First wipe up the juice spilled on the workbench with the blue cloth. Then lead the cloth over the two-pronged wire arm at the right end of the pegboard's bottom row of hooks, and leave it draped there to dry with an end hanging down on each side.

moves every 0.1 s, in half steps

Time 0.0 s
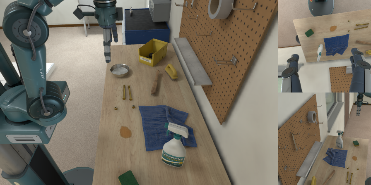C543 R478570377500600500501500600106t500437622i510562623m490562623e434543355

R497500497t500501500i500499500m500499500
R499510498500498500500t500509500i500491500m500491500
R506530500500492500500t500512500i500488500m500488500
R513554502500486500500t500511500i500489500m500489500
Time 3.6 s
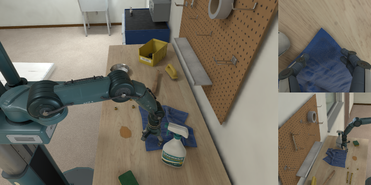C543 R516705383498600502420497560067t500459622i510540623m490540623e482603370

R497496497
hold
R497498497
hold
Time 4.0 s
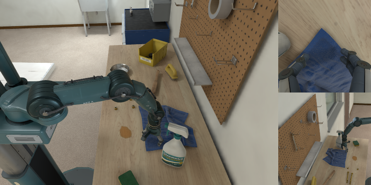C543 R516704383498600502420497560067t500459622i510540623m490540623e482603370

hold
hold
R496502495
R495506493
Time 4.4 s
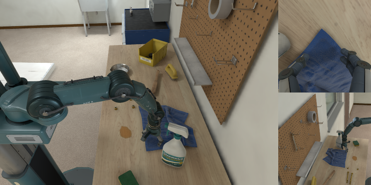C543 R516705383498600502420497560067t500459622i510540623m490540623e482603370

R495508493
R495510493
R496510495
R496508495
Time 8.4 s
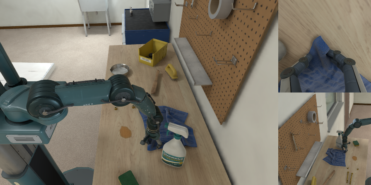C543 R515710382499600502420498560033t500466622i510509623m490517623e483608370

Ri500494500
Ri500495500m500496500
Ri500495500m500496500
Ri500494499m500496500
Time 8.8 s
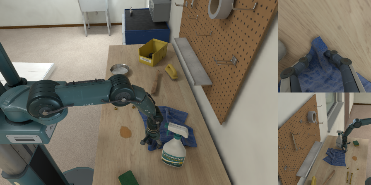C543 R515710382499600502420498560028t500466622i510503623m490513623e483608370

Rm500496500
Ri500496500m500496500
Rm500496500
Rm500496500
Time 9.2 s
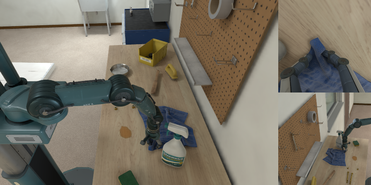C543 R515710382499600502420498560024t500466622i510499623m490509623e483608370

Rm500496500
Rm500496501
Rm500496501
Rm500496500
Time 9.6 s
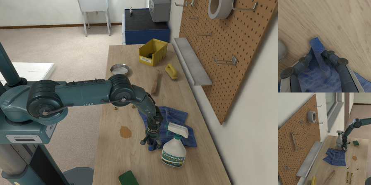C543 R515710382499600502420498560022t500466622i510498623m490505623e483608370

Rm500495500
Rt500501500m500495500
Rm500495500
Rt500509499i500494497m500495497
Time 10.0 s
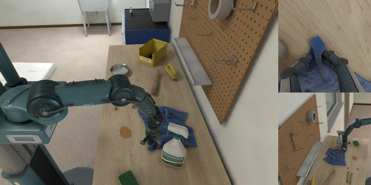C543 R515710382499600502420498560019t500466622i510498623m490500623e483608370

Rt500520496i500487492m500489493
Rt500530491i500481487m500484489
Rt500526492i500485490m500485491
R496502499t500521492i500489492m500488493
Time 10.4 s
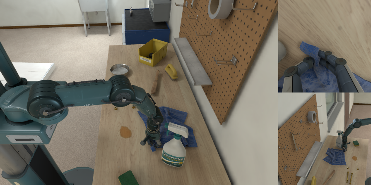C543 R515711381498600502420498560000t500478620i510492619m490493618e483608370

Rm500488494
R496504499t500521492i500488492
Rm500488493
hold
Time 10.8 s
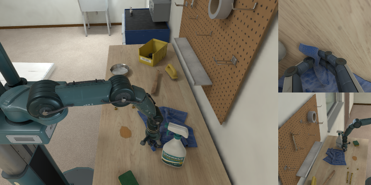C543 R515711381499600502420498560000t500478620i510492619m490492619e483608370

hold
hold
hold
hold
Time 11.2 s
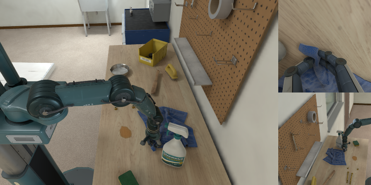C543 R515711381499600502420498560000t500478620i510492619m490492619e483608370

hold
hold
R488490502501504502500
R477476506500512500500
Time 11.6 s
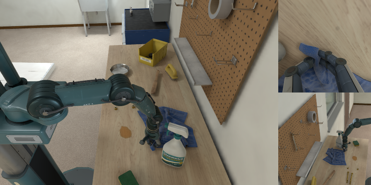C543 R514709382498600502421498562000t500478620i510492620m490492619e482607370

R464468511500520500500
R452468515498526501500m500488492
R441480519498530501500
R433494522500532500500
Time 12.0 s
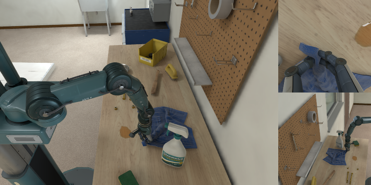C543 R504704386499600501435499576000t500478620i510492620m490492619e480597373

R431502522500532500500
R435504521498532501500
R447512517498526501500
R462520512500520500500
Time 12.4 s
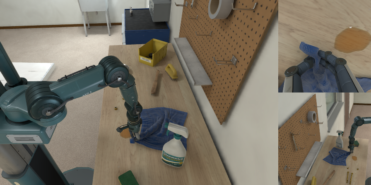C543 R491707390499600500452499588000t500479620i510492620m490492619e477595380

R476524504500516500500
R484522502500510500500
R492514501500506500500
hold
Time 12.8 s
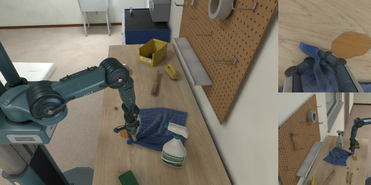C543 R489710391499600500459500591000t500479620i510492620m490492619e476598383

hold
R498500501
R494502508
R490502525
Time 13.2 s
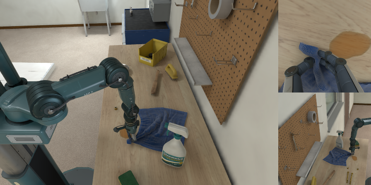C543 R488710393499600500459500591000t500479620i510492620m490492619e476598384

R484502557
R480502586
R476502600
R476502600
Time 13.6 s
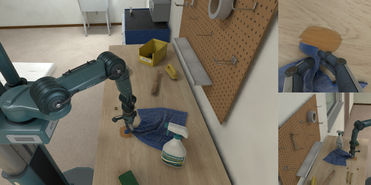C543 R484711410499600500459500591000t500479620i510492620m490492619e472599396

R476502576
R476502547
R480502505
R486502467
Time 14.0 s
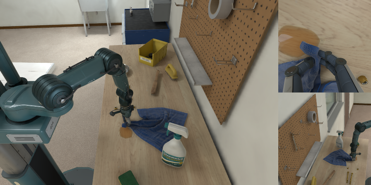C543 R481711418499600500459500591000t500479620i510492620m490492619e469599404

R496502429
R506502404
R511502394
R510502397
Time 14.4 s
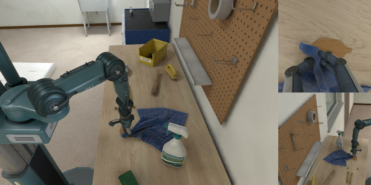C543 R482711399499600500459499591000t500479620i510492620m490492619e472598392

R501502415
R493502443
R481504483
R476502521
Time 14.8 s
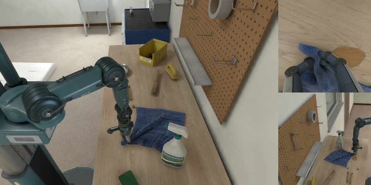C543 R481711391499600500459499591000t500479620i510492620m490492619e473597383

R473502561
R476502589
R477502602
R479502601
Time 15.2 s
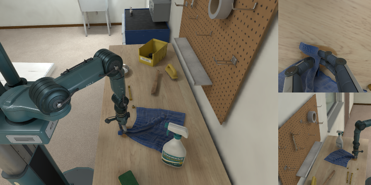C543 R475711408499600500459500591000t500479620i510492620m490492619e469597399

R477502578
R477502549
R481500507
R489500470
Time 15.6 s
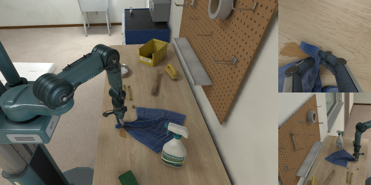C543 R472711416499600500459500591000t500479620i510492620m490492619e466597408

R499502432
R506502404
R511502392
R509502395
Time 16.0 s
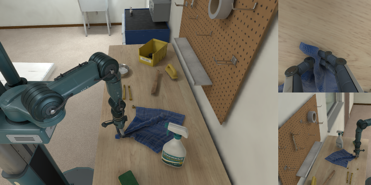C543 R473711397499600500459499591000t500479620i510492620m490492620e466597392

R502502416
R491502446
R482502485
R476502521
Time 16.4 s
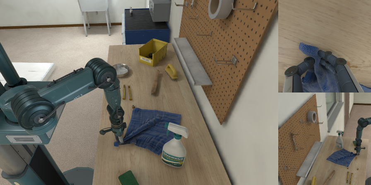C543 R472711389499600500459499591000t500479620i510492620m490492619e465597382

R475502560
R476502589
R477502604
R477502602
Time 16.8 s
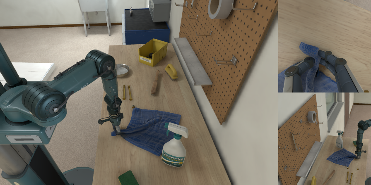C543 R467711407499600500459500591000t500479620i510492620m490492619e462597397

R477502578
R477502549
R482500509t500521492
R487502471
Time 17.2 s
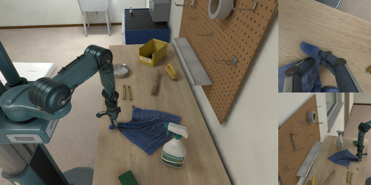C543 R463711414499600500459500591000t500479620i510492620m490492620e459597407

R497502431
R506502409
R507502425
R503502454
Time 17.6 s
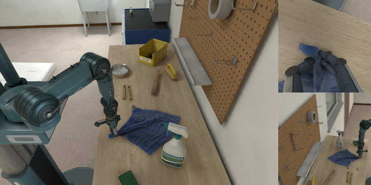C543 R464710400499600500459499591000t500479620i510492620m490493620e458597393

R500502481
hold
R499502496
hold
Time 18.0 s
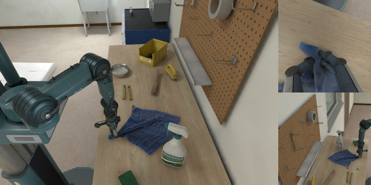C543 R464711399499600500459500591000t500479620i510492620m490493620e458597391

hold
R502482495
R509460497
R524436502
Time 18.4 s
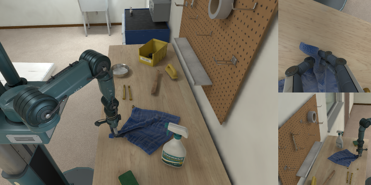C543 R466705398499600500459499591000t500479620i510492620m490493620e459593390

R536418506
R549412508e541412513
R558412509e534420501
R561414510e512432479
